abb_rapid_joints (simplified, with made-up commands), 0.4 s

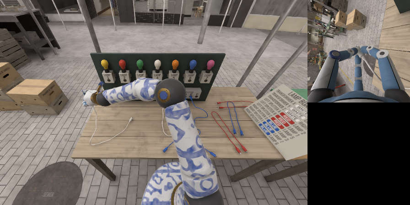R joints -17 45 45 89 56 -14 98, 539 557 281, 51 72 -47, -29 -37 -88, 12, tips 0 -11 145, 14 6 146, -14 6 146. Torso joints 568. Base. Head 0 46. Camera 21 151 774, 70 0 -72, 0 -100 0
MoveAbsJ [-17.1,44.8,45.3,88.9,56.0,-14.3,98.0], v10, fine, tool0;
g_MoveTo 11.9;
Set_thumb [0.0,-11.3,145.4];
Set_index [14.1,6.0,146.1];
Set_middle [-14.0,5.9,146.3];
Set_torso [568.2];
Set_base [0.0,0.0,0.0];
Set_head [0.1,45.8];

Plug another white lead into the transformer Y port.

MoveAbsJ [-4.4,32.0,47.4,84.9,36.3,11.0,117.3], v400, fine, tool0;
g_MoveTo 0.0;
Set_thumb [0.0,-10.8,145.2];
Set_index [9.9,5.7,144.2];
Set_middle [-9.3,5.2,144.5];
